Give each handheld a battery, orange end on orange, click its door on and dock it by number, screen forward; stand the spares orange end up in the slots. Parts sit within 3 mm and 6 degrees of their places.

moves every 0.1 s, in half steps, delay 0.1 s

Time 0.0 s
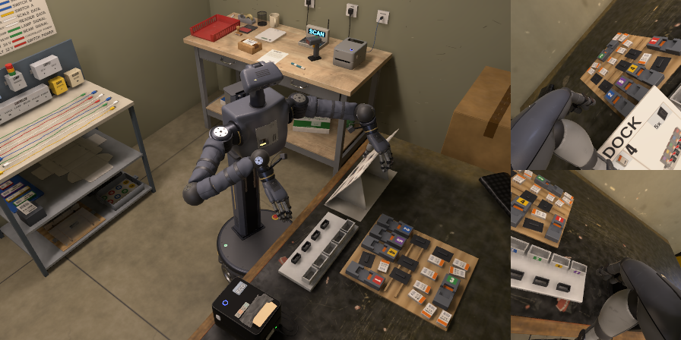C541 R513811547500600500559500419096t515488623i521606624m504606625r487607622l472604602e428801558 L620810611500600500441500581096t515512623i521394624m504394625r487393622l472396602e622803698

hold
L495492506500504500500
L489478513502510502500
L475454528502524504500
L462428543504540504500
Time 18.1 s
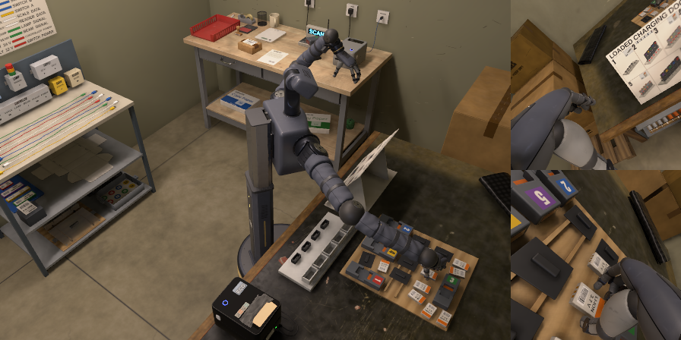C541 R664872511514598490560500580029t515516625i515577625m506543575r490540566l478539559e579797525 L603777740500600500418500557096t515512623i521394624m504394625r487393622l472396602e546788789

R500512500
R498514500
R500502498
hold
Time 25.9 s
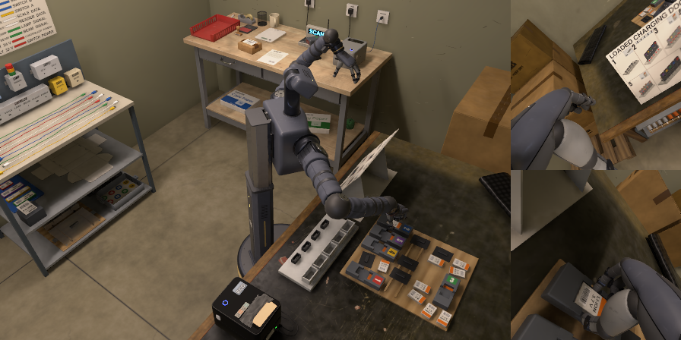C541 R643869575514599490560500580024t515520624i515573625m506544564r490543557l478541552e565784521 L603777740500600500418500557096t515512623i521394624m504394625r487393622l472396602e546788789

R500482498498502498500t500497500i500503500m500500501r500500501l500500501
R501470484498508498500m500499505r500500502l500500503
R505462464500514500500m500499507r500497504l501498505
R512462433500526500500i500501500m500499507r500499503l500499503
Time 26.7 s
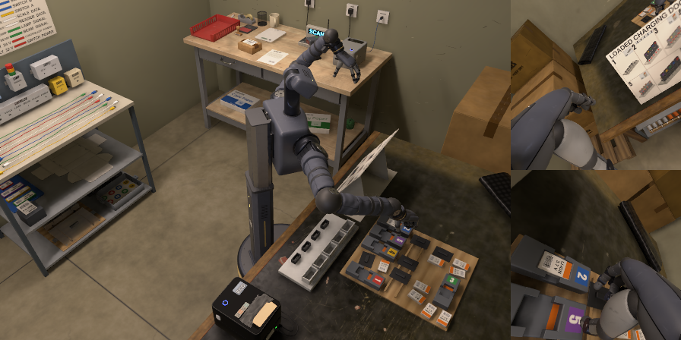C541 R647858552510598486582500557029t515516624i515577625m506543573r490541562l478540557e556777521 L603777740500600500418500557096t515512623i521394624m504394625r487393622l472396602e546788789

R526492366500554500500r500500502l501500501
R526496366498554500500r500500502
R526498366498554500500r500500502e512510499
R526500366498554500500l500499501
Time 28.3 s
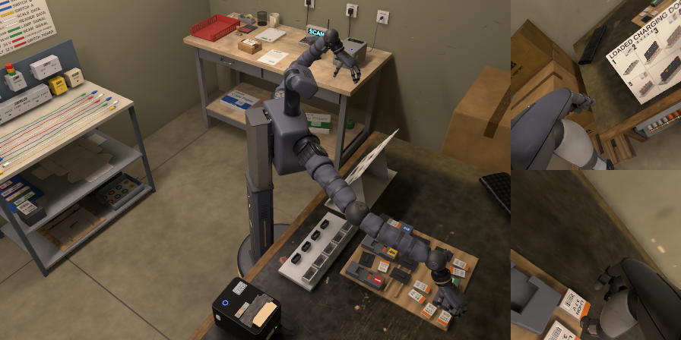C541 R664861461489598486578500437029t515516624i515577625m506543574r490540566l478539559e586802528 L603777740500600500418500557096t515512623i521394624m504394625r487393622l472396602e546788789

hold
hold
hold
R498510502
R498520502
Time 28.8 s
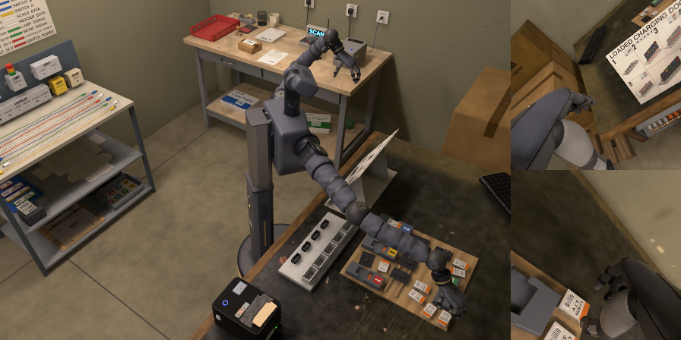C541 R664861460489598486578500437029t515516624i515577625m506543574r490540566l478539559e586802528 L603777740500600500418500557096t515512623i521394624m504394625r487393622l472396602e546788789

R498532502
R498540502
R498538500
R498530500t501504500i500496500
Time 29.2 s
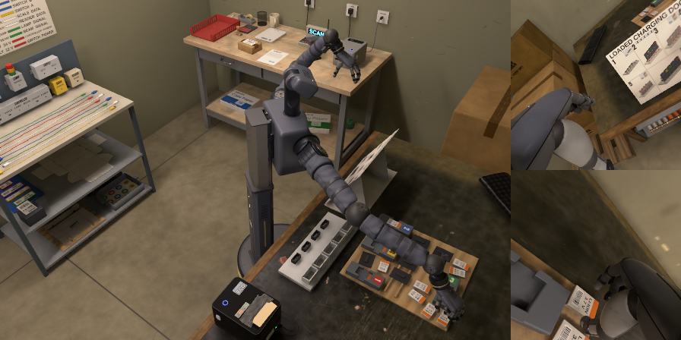C541 R664868461489598486578500437029t515516624i515577625m506543574r490540566l478539559e587804529 L603777740500600500418500557096t515512623i521394624m504394625r487393622l472396602e546788789

R500522500t501505500i500495500
R500514500t500505500i500495500
Rt500504500i500495500
Rt500504500i500495500
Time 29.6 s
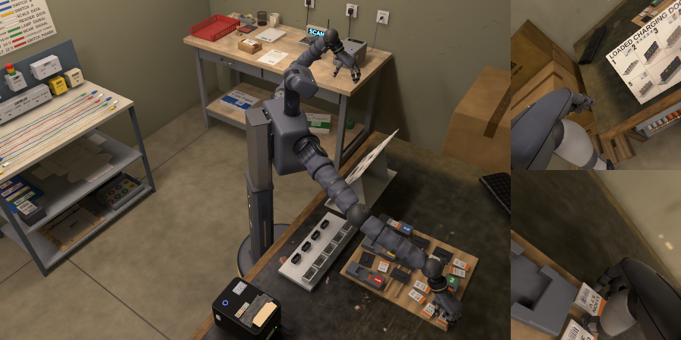C541 R664873461489598486578500437022t515521624i515572625m506543574r490540566l478539559e588807530 L603777740500600500418500557096t515512623i521394624m504394625r487393622l472396602e546788789

Rt500504500i500495500
Rt500502499i500497499
Rt501508498i501492498m500500498r500501498l501500499
Rt501514497i502486497m500500497r500500497l501500497
Rt501516497i502485497m500500497r500500497
Ri502485496m500500497r500500497l501500497
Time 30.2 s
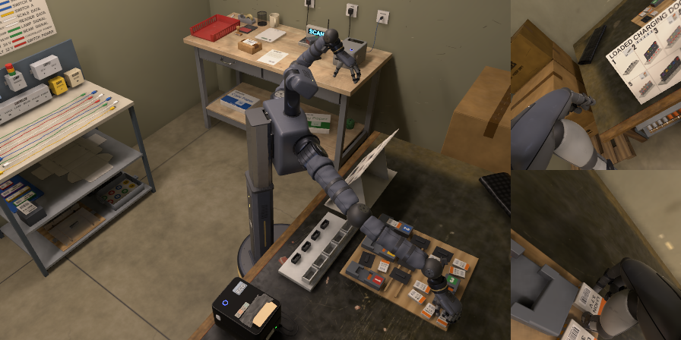C541 R663873461489598486578500437018t515523624i516569625m507543572r490540564l479539558e588807530 L603777740500600500418500557096t515512623i521394624m504394625r487393622l472396602e546788789

Rt501516497m500500497r500500497
Rm500500497r500500497l501501498
Rt501516496m500500497r500500497l500500498
R500492502
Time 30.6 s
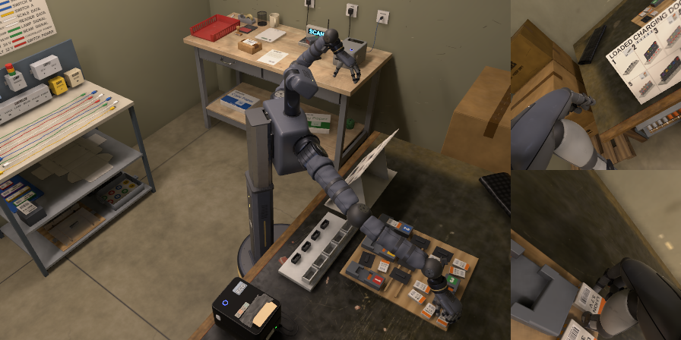C541 R663873461489598486578500437018t515523624i516569625m507543568r490540560l479540555e588807530 L603777740500600500418500557096t515512623i521394624m504394625r487393622l472396602e546788789

R500484502502498500500m500500497r500501497l500500498
R495470512500492500500
R488458527500486500500
R477454550500476500500m500501498r500501499l500501499
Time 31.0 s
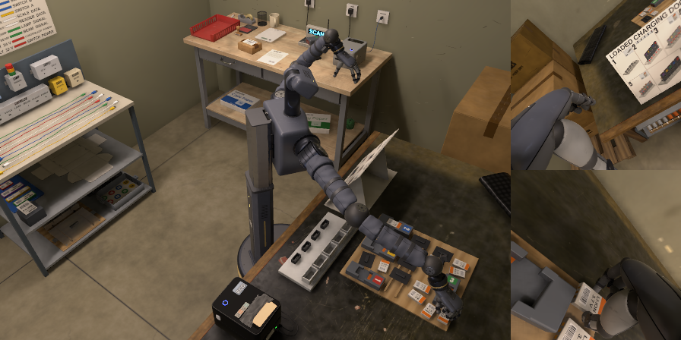C541 R663868462490598486580500440018t515523624i516569625m507543565r490541557l479540552e586804528 L604777740500600500418500557096t515512623i521394624m504394625r487393622l472396602e546788789

R469458572502466500500
R464466593502456500500e419406481
R458476605502448500500m500501499r499501499l500501499e423418489
R454484610502446500500
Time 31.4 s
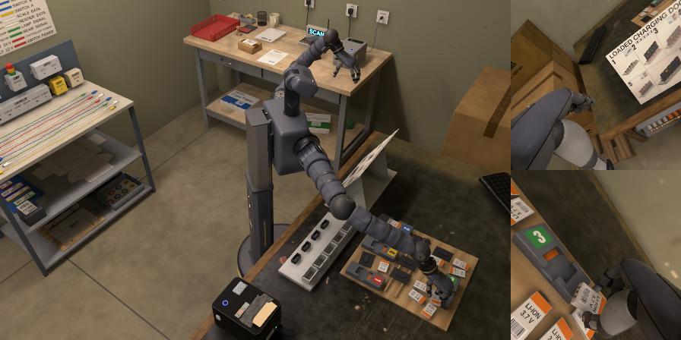C541 R657860479494598483593500464018t515523624i516569625m507544563r490542557l478541552e570786522 L603777740500600500418500557096t515512623i521394624m504394625r487393622l472396602e546788789

R454486610502446500500
R454488610502446500500
R456490610502444500500
R456492610502444500500
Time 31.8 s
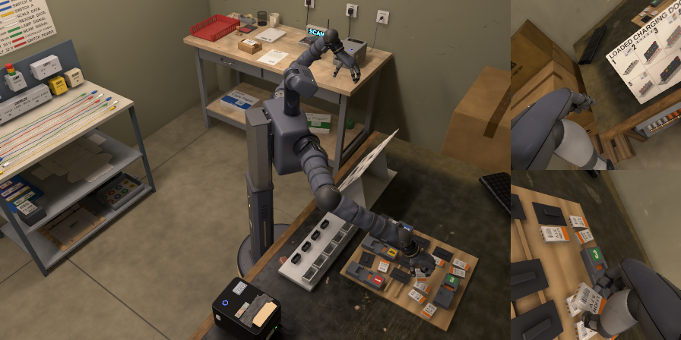C541 R647858501501598482600500503018t515523624i516569625m507545563r490542556l478541551e556774522 L603777740500600500418500557096t515512623i521394624m504394625r487393622l472396602e546788789

R456494610502444500500
R456496610504444500500
R456496610502444500500
R458500611502444500500
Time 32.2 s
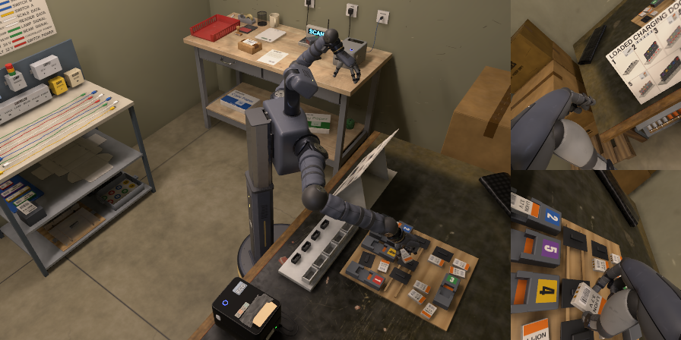C541 R638857525507598484591500542018t515523624i516569625m507545563r490542556l478541551e544773522 L603777740500600500418500557096t515512623i521394624m504394625r487393622l472396602e546788789

R458506609502446500500
R463510597502452500500
R466510583502458500500
R477508560502468500500
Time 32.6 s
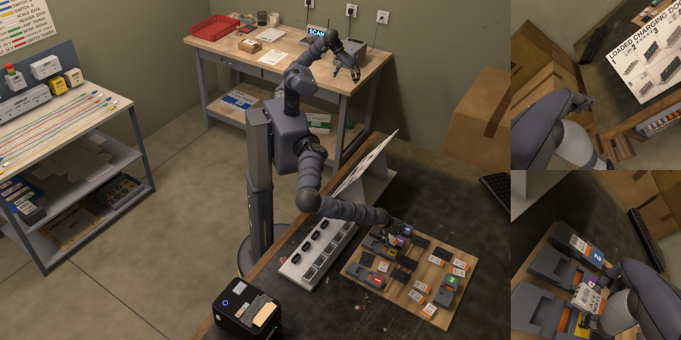C541 R629858546513598488570500572018t515523624i516569625m507545563r490542556l478541551e538776522 L603777740500600500418500557096t515512623i521394624m504394625r487393622l472396602e546788789

R487504537502480500500t502516496i501485496r500501500
R494502518
R497500506500496500500
hold
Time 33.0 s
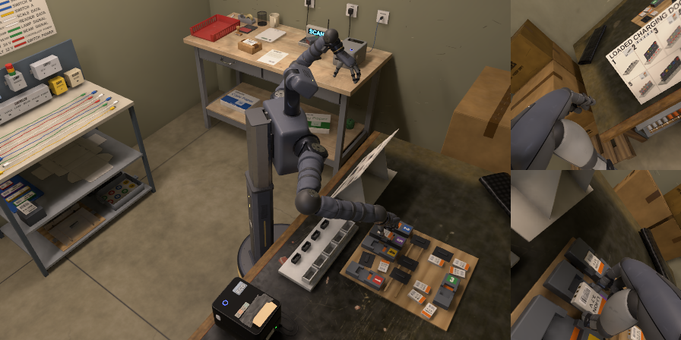C541 R627859553514599490560499580019t515523624i515569625m507545563r490543556l478541551e538778522 L603777740500600500418500557096t515512623i521394624m504394625r487393622l472396602e546788789

R500500500
hold
R495500493496500502500
R489502487490498501500
R480506476482498500500
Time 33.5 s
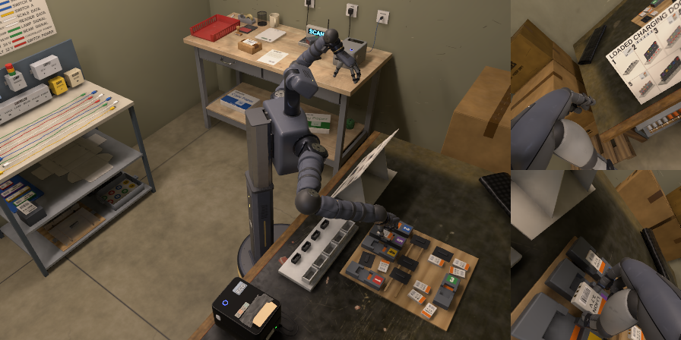C541 R626859552514598488559501580019t516523624i515569625m507545563r490543556l478541551e538778522 L603777740500600500418500557096t515512623i521394624m504394625r487393622l472396602e546788789

R473508467474496500500
R473510467474496500500
R478512474480496500500
R487512483488498499500
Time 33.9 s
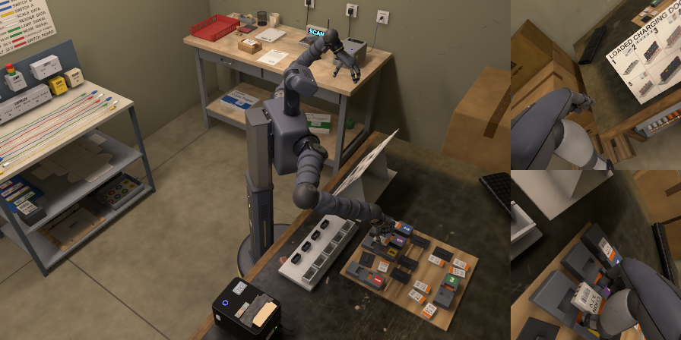C541 R621861546514595472557515581019t516523624i515569625m507545563r490543556l478541551e535773524 L603777740500600500418500557096t515512623i521394624m504394625r487393622l472396602e546788789

R495512491494500499500
R500514498
R500516502
R498512502502500504500
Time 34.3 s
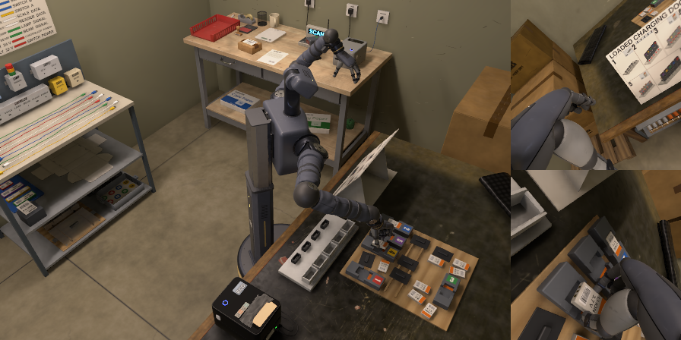C541 R620864544515594468557518580019t516523624i515569625m507545563r490543556l478541551e536771524 L603777740500600500418500557096t515512623i521394624m504394625r487393622l472396602e546788789

R498506502505500507500
R500504500511502513500
R502504498513504517500t500515496
R504502500511504513500
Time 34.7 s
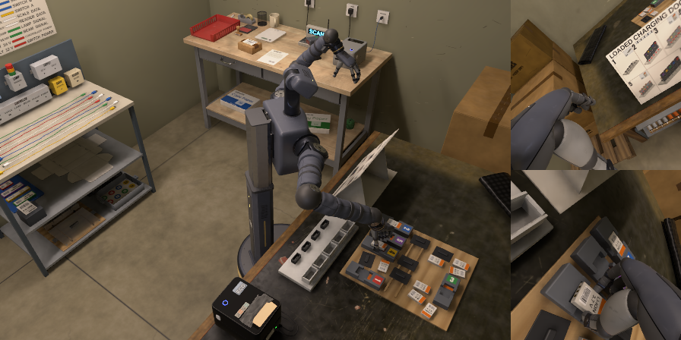C541 R619866544508596473556518581019t516523624i515569625m507545563r490543556l478541551e538773523 L603777740500600500418500557096t515512623i521394624m504394625r487393622l472396602e546788789

R504502502508502503500
R500504500511500493500
R496506498517500487500
R496508496517500485500
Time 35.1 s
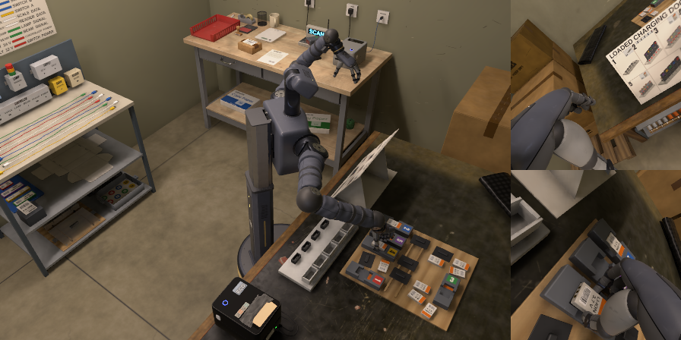C541 R620867544507598481557511581019t515523624i515569625m507545563r490543556l478541551e539776522 L603777740500600500418500557096t515512623i521394624m504394625r487393622l472396602e546788789

R496512496515500489500
R498510498509500495500
R500506500
hold
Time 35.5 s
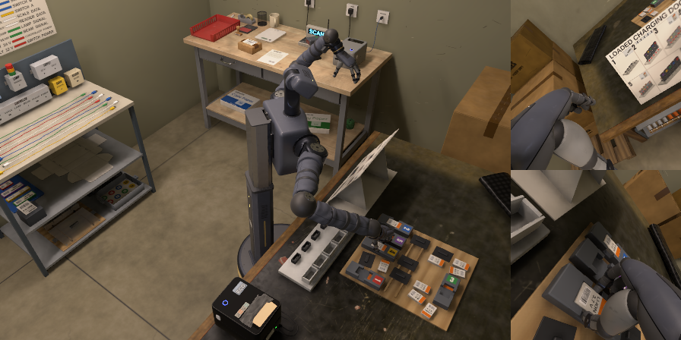C541 R619869544513599490558500582019t515523624i515569625m507545563r490543556l478541551e534781522 L603777740500600500418500557096t515512623i521394624m504394625r487393622l472396602e546788789

hold
hold
R500500500t500513497i502488497
R500500500502500502500t500505499i501495499
Rt500499500i500501500
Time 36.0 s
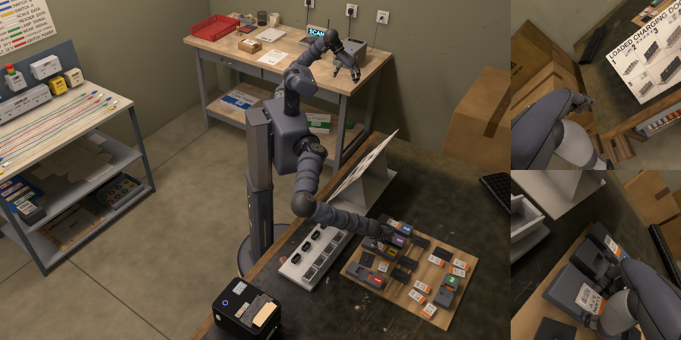C541 R620869544513599490558500582019t515523624i515569625m507545563r490543556l478541551e534782522 L603777740500600500418500557096t515512623i521394624m504394625r487393622l472396602e546788789

Rt500498500i500502500
Rt500497500i500503500
Rt500496500i500504500
R500492500498500498500
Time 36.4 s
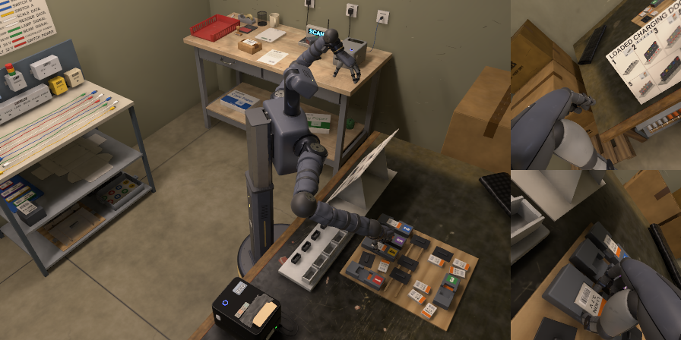C541 R619869544512599491558500582023t515520624i515572625m507545563r490543556l478541551e534782522 L603777740500600500418500557096t515512623i521394624m504394625r487393622l472396602e546788789

R502482496498502498500t500499500m500499505r500498503l500500503
R505470484500510498500i500501500m500498507r500498506l500499503
R513460467504522500500m500498507r500499504l501498506
R525458440508538501500m500500506r500500502l501499504
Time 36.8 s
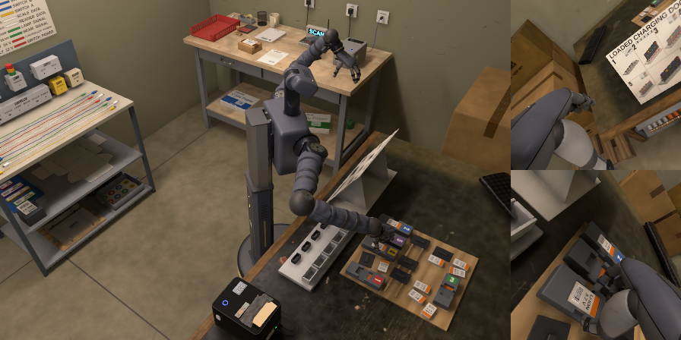C541 R620864542513599490562500579026t515518624i515575625m507543568r490541560l478541554e532780523 L603777740500600500418500557096t515512623i521394624m504394625r487393622l472396602e546788789

R536464415512554501500m500500505r500500502l500500503
R543474397514566501500l500500502
R548484386514572501500r500500502
R551492382514576501500r500500502
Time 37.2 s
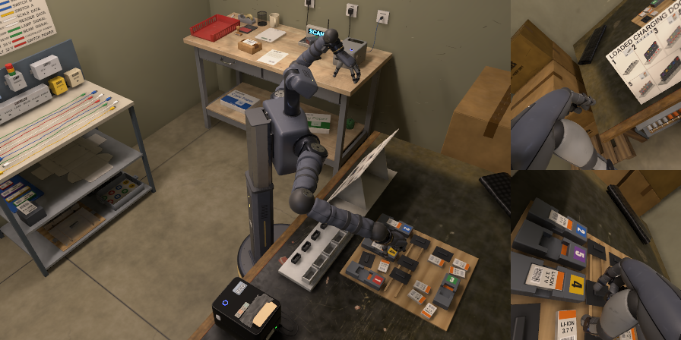C541 R628858523509599495588495547026t515518624i515575625m507543574r490541563l478540558e532778523 L603777740500600500418500557096t515512623i521394624m504394625r487393622l472396602e546788789

R551496382514576501500r500500502l501500501e557480495
R549500382514576501500r500500502e569478496
R549504382514578501500e576482499
R549508382514578501500r500499501e586492500
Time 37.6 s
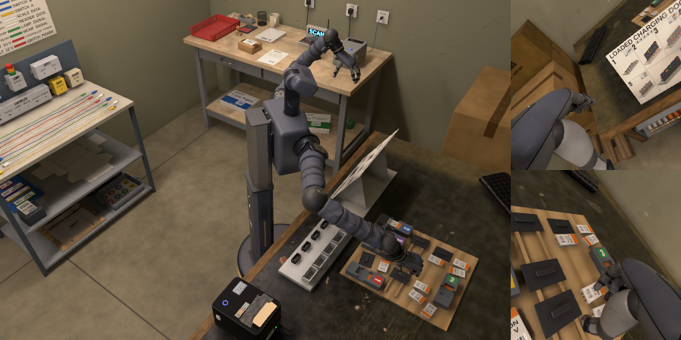C541 R639857498506600502600494492026t515518624i515575625m507543574r490541565l479539559e544775522 L603777740500600500418500557096t515512623i521394624m504394625r487393622l472396602e546788789

R549514384512576499500r500499501e592504502
R544518393510568501500
R538520409510558501500
R526516436506542501500
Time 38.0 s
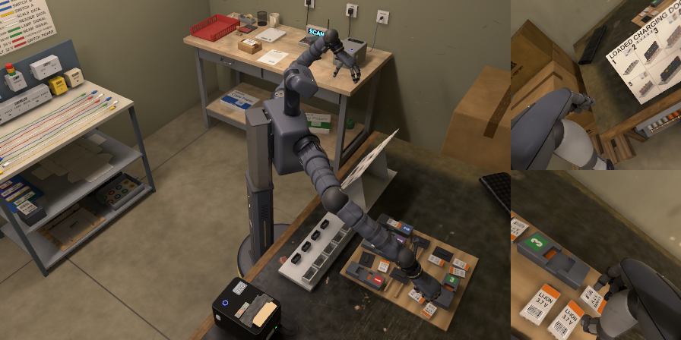C541 R649859475508599509582499443026t515518624i515575625m507543574r490540566l479540559e562776522 L603777740500600500417500557096t515512623i521394624m504394625r487393622l472396602e546788789

R514512461502526500500
R504506482500512500500
R501502494
hold
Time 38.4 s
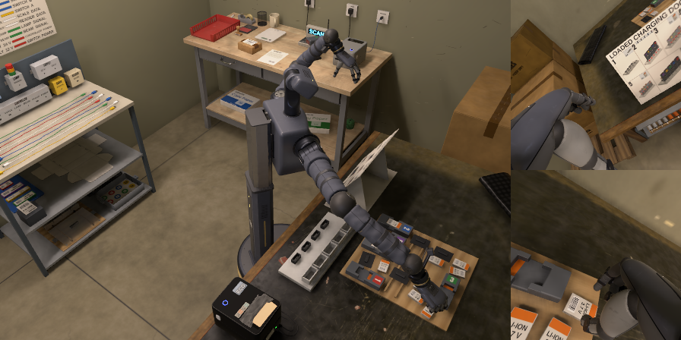C541 R652861468509599510571501430026t515518624i515575625m507543574r490540566l479540559e569783522 L603777740500600500418500557096t515512623i521394624m504394625r487393622l472396602e546788789

hold
R500510500
R498520500
R500532502
